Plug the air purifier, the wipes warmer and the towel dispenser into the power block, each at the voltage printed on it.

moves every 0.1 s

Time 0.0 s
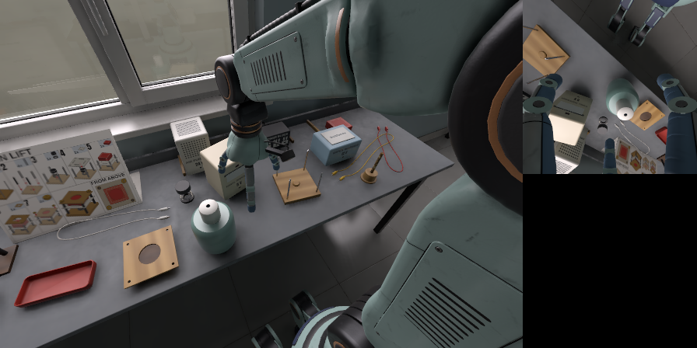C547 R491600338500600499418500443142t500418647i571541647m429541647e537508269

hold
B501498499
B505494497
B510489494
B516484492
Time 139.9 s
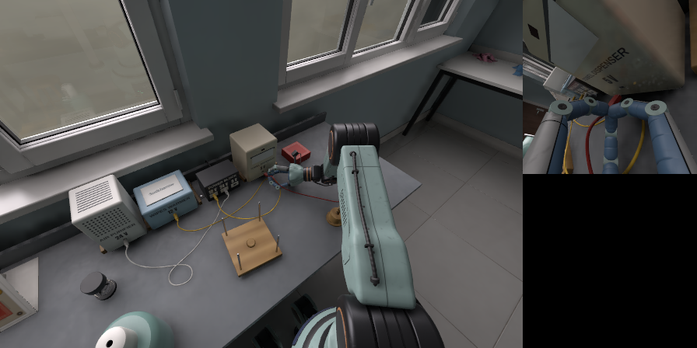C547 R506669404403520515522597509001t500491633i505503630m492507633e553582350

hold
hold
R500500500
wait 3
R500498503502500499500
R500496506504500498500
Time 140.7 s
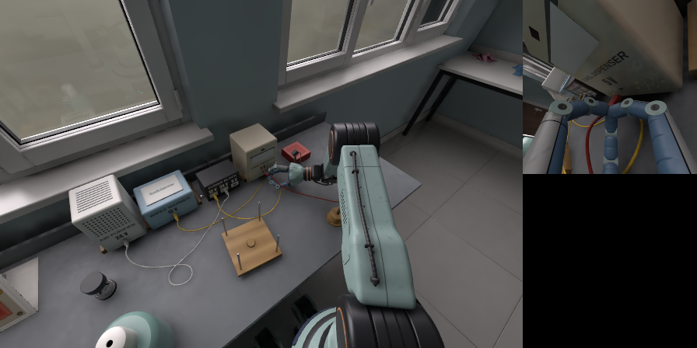C547 R506668405403521515523597511001t500491633i505503630m492507633e553582350

R499497505
R498500503
R498501502
R499500501
hold
hold
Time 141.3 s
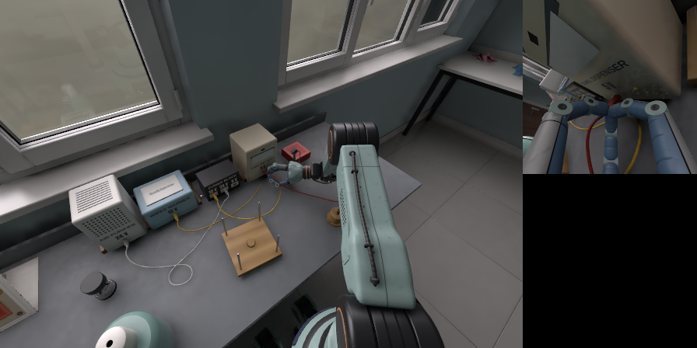C547 R505668406404522516524596512001t500491633i505503630m492507633e553582350

hold
R499501500
R498502499
R497502499
hold
R497501500
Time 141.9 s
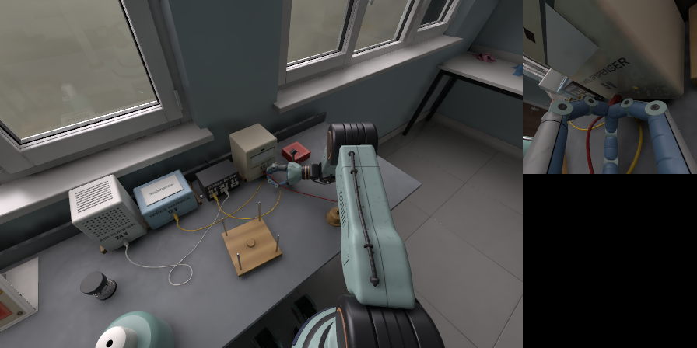C547 R504669406404522516524596512001t500491633i505503630m492507633e552582350

R496502500
hold
R498501501i496498498
R499500502
R499500502
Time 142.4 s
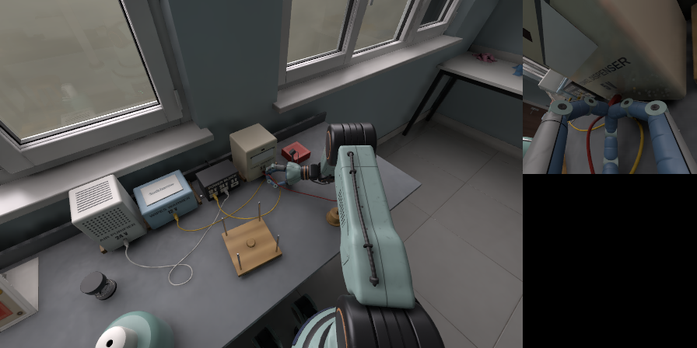C547 R503669406404522516524596512001t500491633i505503630m492507633e552582350

R498500503
hold
hold
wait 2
R497501504
R496501505501499499500
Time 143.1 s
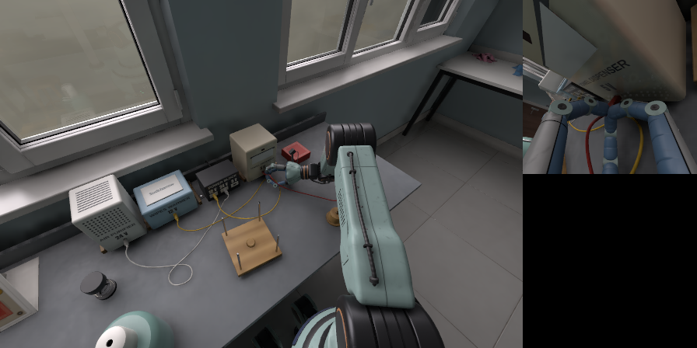C547 R503669407404522516524596512001t500490633i504503629m491506634e551582350

R496501504505498496500t500507496
R497501503509498492500m509494493
R498501502511497489500
R499500501512496489500
R499500500512496489500
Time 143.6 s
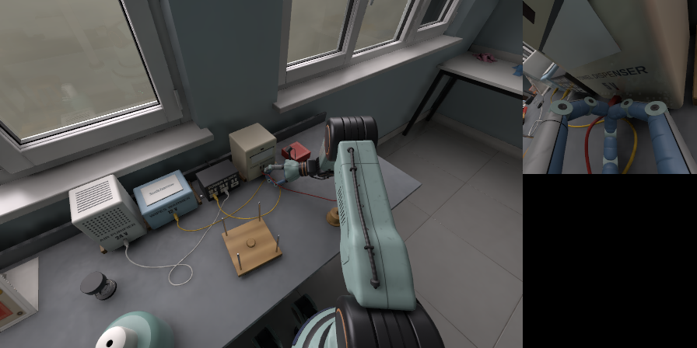C547 R503669407407534516537588531001t500491633i504503629m491506634e550577349

R499501500512497489500
R499501500512496488500
R499501500512496488500
R499500500512496489500
R499500500512496489500
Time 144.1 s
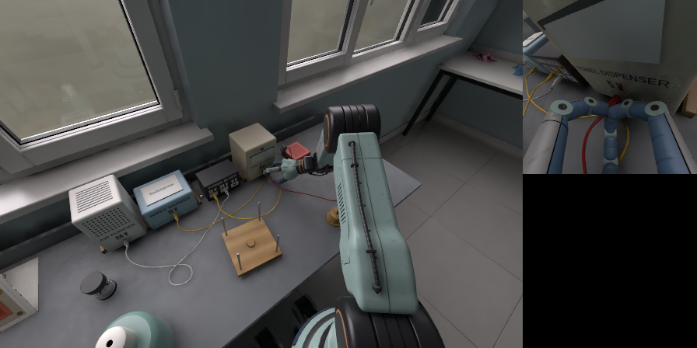C547 R503670407414548520550569552001t500491633i504503629m491507634e547569346

R499501500512497489500
R499501499512497489500
R499501499512496488500
R499500499512496488500
R499500499511496489500
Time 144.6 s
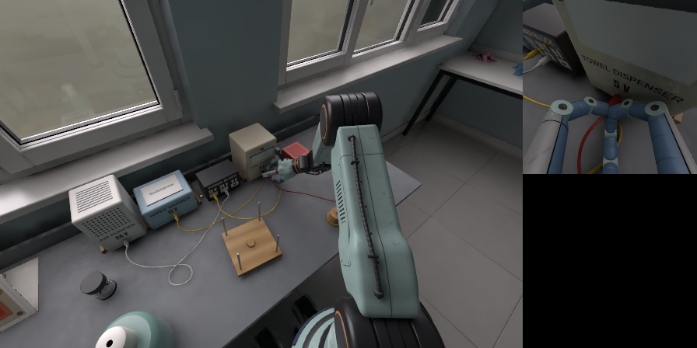C547 R503670407424559527558544568001t500491633i504503629m491507634e543561343

R499501499511497489500
R499501499512497489500
R499501499511496490500
R499501500506498493500
hold
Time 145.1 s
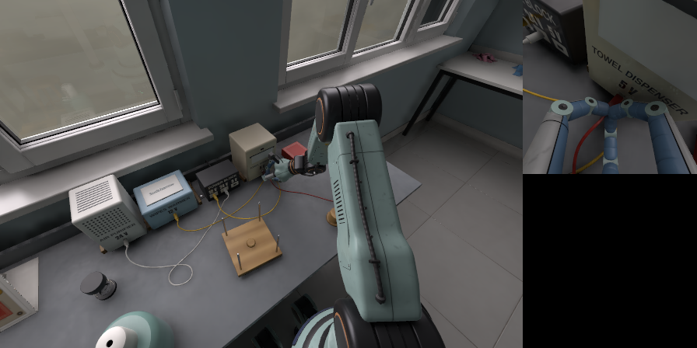C547 R503671407432565534561523576001t500491633i504503629m491507634e539556340

hold
R498500503498499503500t500508495i495496497m511492491
R497500505496499505500t500510493i492494495m514491488
R496501506495499506500t500510492i492494494
R496501507494499506500t500511492m515490487
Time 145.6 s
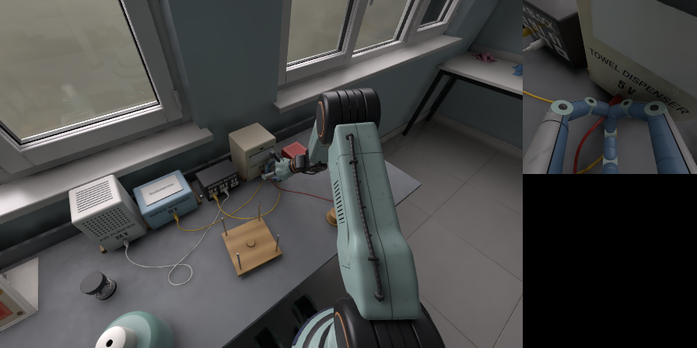C547 R502671408427562529557532575001t500491633i504503629m490506634e540558342

R495500508494498506500
R494501508494498506500
R495502508494499506500
R494502509494499505500
R493501508496499503500
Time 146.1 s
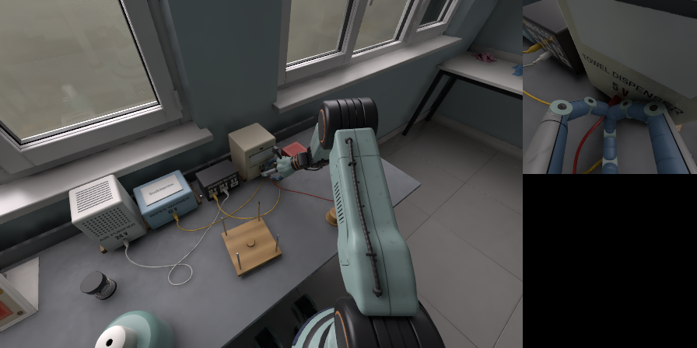C547 R501671410421558520552544573001t500490633i503503628m490506634e542564345

Rt500511493
R493502506
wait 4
R493502506
hold
R494502505
R495502503
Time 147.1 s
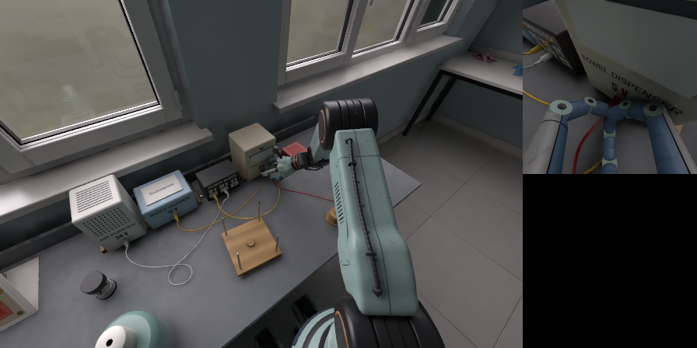C547 R501671410421558520551546573001t500490632i502503628m489506634e543565345

R496502501
R498502499
R498502498
hold
hold
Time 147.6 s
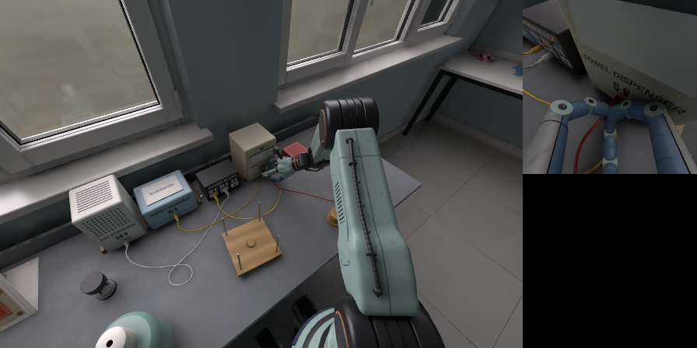C547 R502671409421558520551546573001t500491633i503503628m490506635e543564345

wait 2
Rt500509494i495496496m514491488
R499501500t500502497i502500500m507496493
Rt500494499i510504503m498501497
Rt500491500i512506504m495502498
Ri512506505m494503499
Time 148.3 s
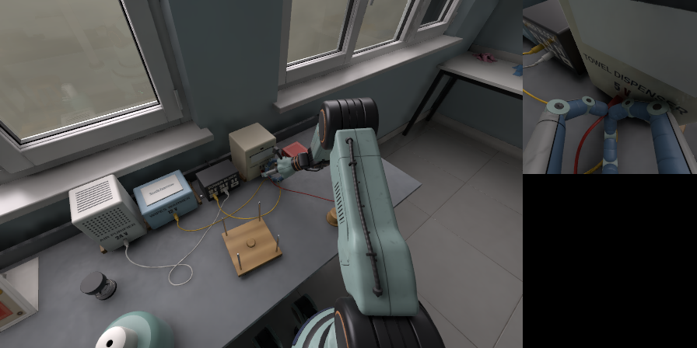C547 R501671409421558520551546573007t500486632i507504628m489507632e543564345

Ri513506506
Ri512506505m497501501
Ri512505504m497501501
Ri512505504
hold
R500499502i513505505m496501502
R500498501
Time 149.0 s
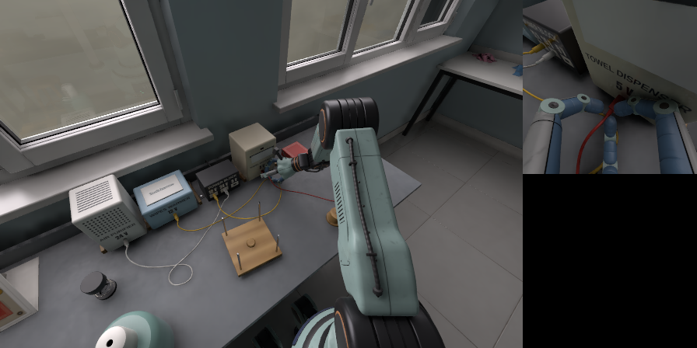C547 R501671408421558520552546573017t500482633i512508631m486509632e543564345

R501498501i513505505m496501502
R501498501i513505505
R501498501i513504505
hold
hold
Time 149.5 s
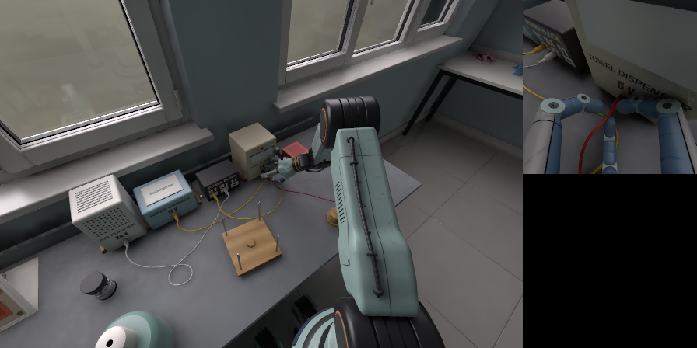C547 R502671407421558520551546572022t500482633i516511633m483509633e543563344

Ri511502504m499500500
hold
R503496501
R510491499500500500500i510501503m500500499
R519487497500500499500m501500499
R528484496499500498500i501500500m502500499
R536484500498501495500i493498497
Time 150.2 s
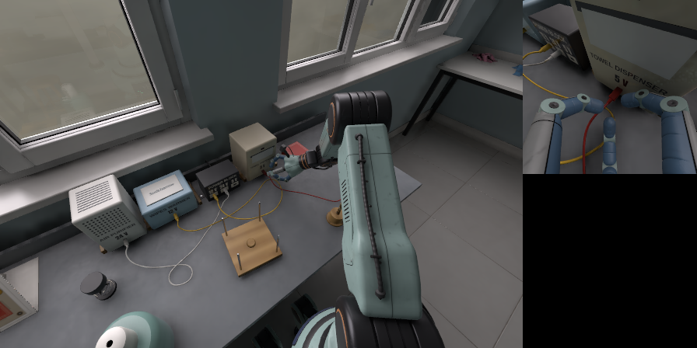C547 R510665406422559520553545572027t500482633i525511636m483509632e548559342

R543487505498503491500i491498497m501500500
R548492509498504487500
R550495512498504486500
R549497514498505485500i498499499
R549499515499505485500
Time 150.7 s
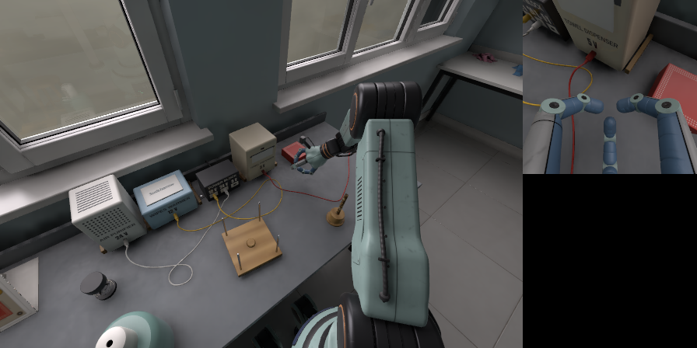C547 R536662412439576523567534566021t500482633i516509633m484509632e555553338

R549500514500505485500
R549500514501506486500
R548500514502506486500
R549501514503506486500
R549501514504505486500
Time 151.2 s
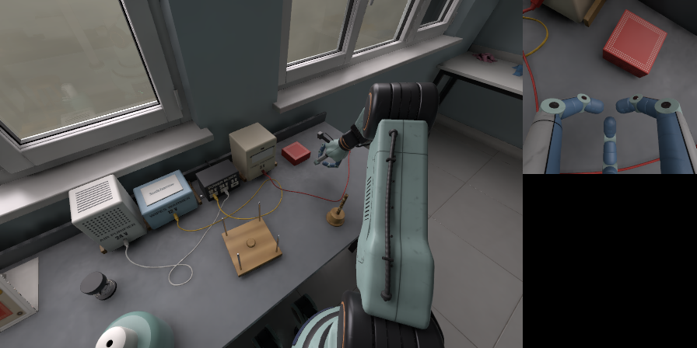C547 R561662419460587529579516560020t500482633i516509633m484509632e562553337

R548501514505505487500
R548502514505505487500
R548502513506505487500
R545501513506505488500
R541501511506504489500
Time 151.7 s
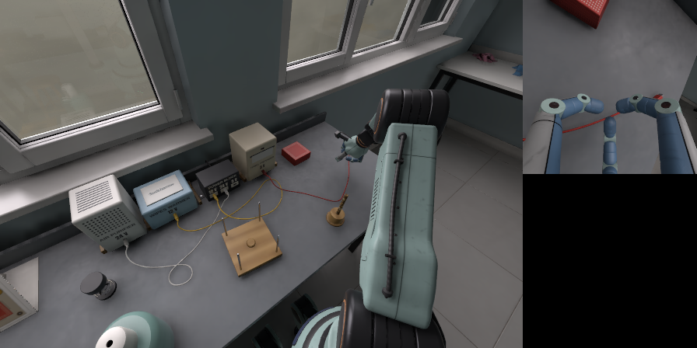C547 R591663428487590541585489551020t500482633i516509633m484509632e568556337

R533502509505503491500
R526501507504503493500
R516501505503502495500
R507500502
hold
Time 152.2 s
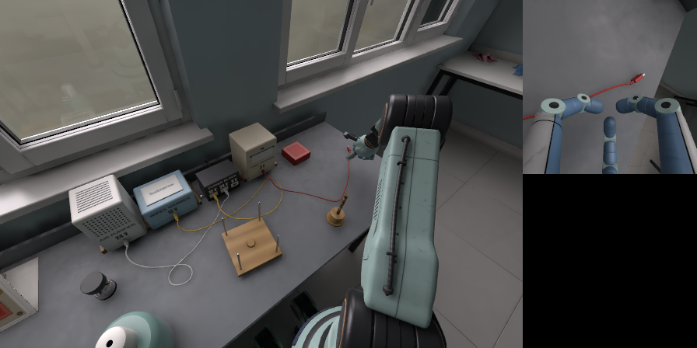C547 R604664431498588547585477547020t500482633i516509633m484509632e571559338

hold
hold
B502498500
B509491500
B517483500
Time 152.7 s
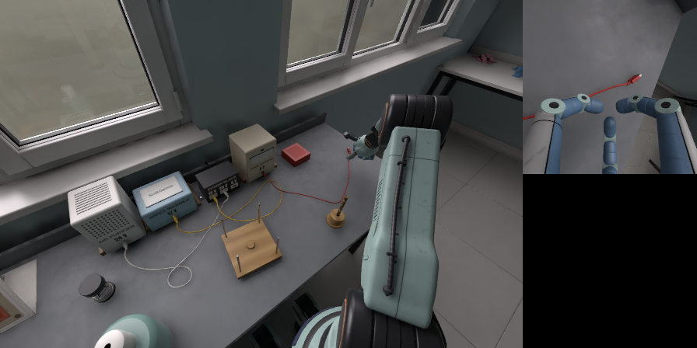C547 R604663432499588548585476547020t500482633i516509633m484509632e571559338

B523477500
B525475500
B523477500
B516483500
B507492500
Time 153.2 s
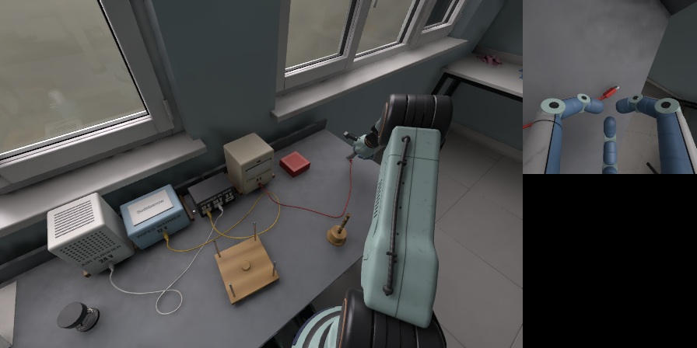C548 R603664431498588547585477547020t500482633i516509633m484509632e571559336

hold
hold
hold
hold
hold
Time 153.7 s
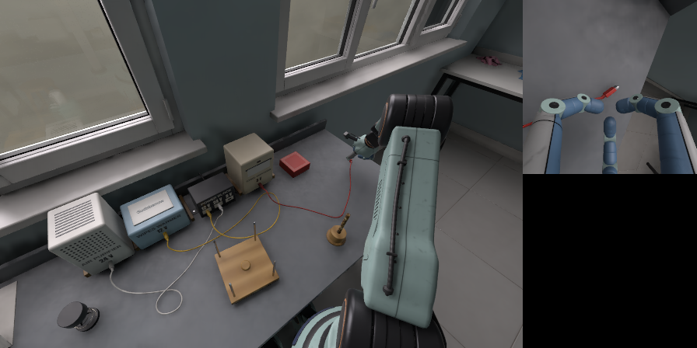C547 R603664431498588547585476547020t500482633i516509633m484509632e571559338

hold
R500507500
R500515500
R500518500
R500515500
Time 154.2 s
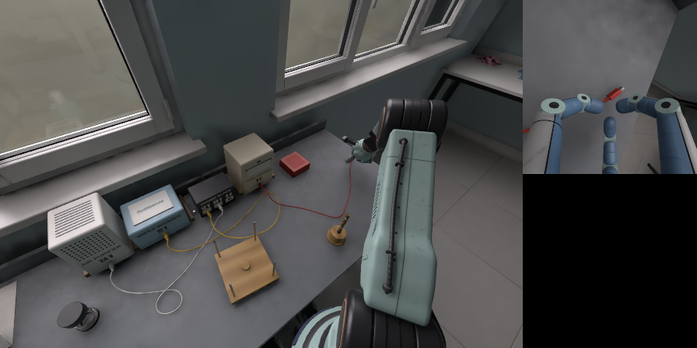C547 R603670431498588547585477547020t500482633i516509633m484509632e572562339

R500509500
hold
hold
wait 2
R500504505505501500500
R500508509509502500500
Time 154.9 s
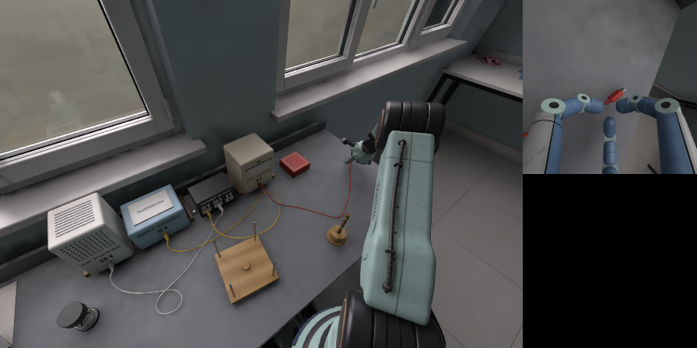C547 R603671432499587550585475546020t500482633i516509633m484509632e572564340

R501510509510502500500
R502509509510502500500
R502510505507502500500
R501510502
R500507501
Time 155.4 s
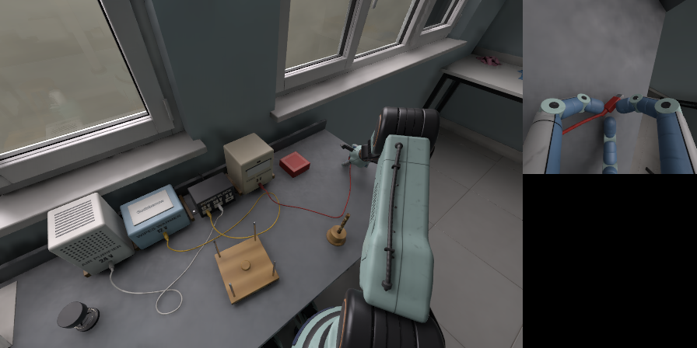C547 R604677436500579561587469539020t500482633i516509633m484509632e573568341

R499505500
hold
R500503500
Rt500504501i495498500m504498500
hold
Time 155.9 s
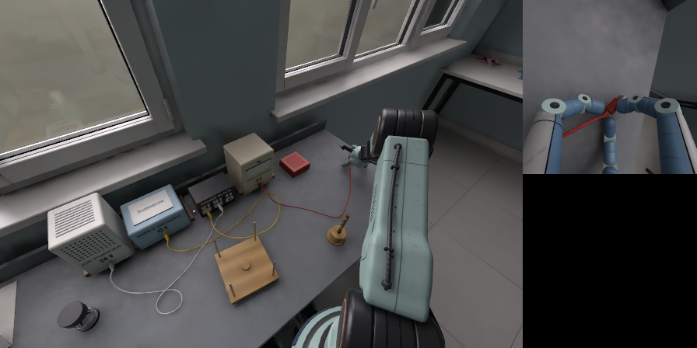C547 R604677437500579562587470539018t500484632i515509633m485509633e573568342

Ri499500500m504497500
Rt500504500m504497500
Rt500504500m504497500
Rt500504500m504498500
Rt500500499i499500500m501500500
Rt500502498i496498498m503498497
Rt500503497i494497496m505497496
Ri494497497
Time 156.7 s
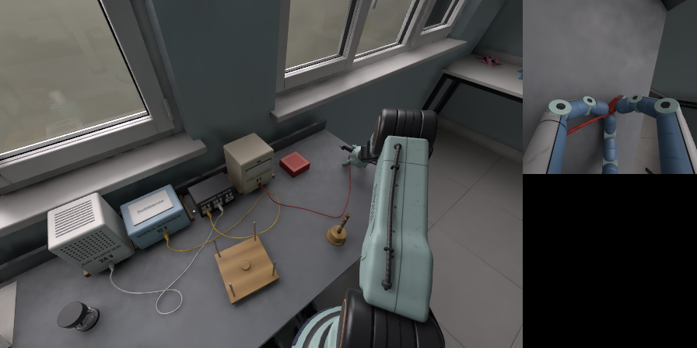C547 R604677437500579562587469539010t500489632i514508631m490506633e573568342

Ri495498498m504497497
Ri497499500
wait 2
R500500500i498499500m504496496
R500497500
R500494500
R500492500t500503498i497498499m505497497
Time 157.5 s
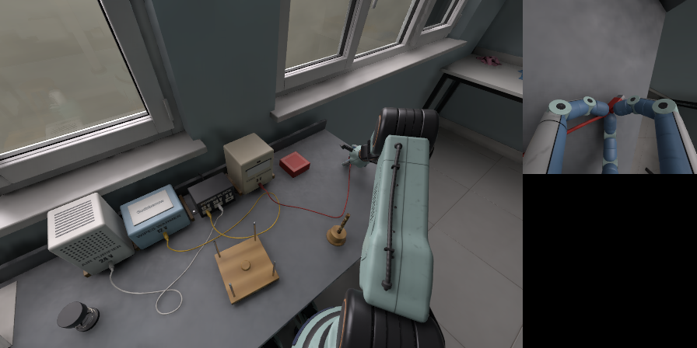C547 R604676436500579562587469539008t500490632i512507631m490506632e573568341

R500490500
R500489500
R500488500t500504498i498499499
R500487500
R500486500
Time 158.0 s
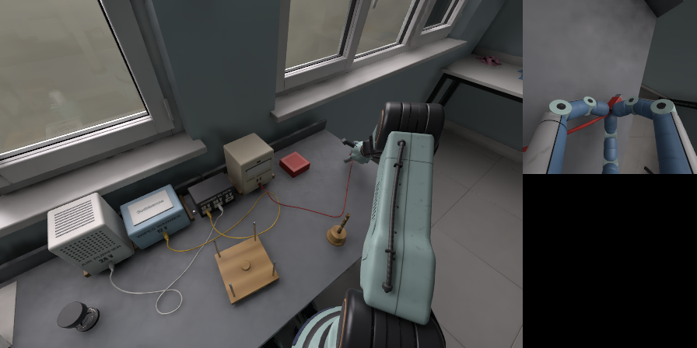C547 R604670436500579562587469539006t500490632i510506630m491507633e572563340

R500488499
R500493500
hold
hold
hold
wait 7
